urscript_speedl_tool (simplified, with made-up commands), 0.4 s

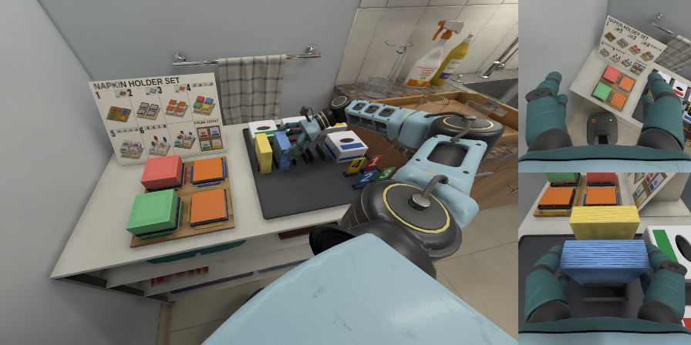R 92 412 500, -83 53 -17, -20 0 98, 106, tips 18 -62 131, 19 61 131, -19 59 132, -19 -59 132. L -284 -108 195, -37 77 52, 77 -6 63, 112, tips 19 66 131, 19 -66 131, -19 -66 131, -19 66 131. Base. Head -41 49. Camera 503, 0 75 66, 100 0 0

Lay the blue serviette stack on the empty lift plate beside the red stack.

right: speedl(in_tool([0.088, 0.000, -0.056, 0.01, -0.03, -0.02]), a=5)
right: rq_move(79)
right: set_thumb([0.000, 0.015, 0.001])
right: set_index([0.000, -0.022, -0.001])
right: set_middle([0.000, -0.022, -0.001])
right: set_ring([0.000, 0.021, -0.001])
left: speedl(in_tool([0.000, 0.000, 0.000, 0.00, 0.00, 0.00]), a=5)
left: rq_move(0)
left: set_thumb([0.000, 0.000, 0.000])
left: set_index([0.000, 0.000, 0.000])
left: set_middle([0.000, 0.000, 0.000])
left: set_ring([0.000, 0.000, 0.000])
set_base([0.000, 0.000, 0.000])
set_head([0.00, 0.00])
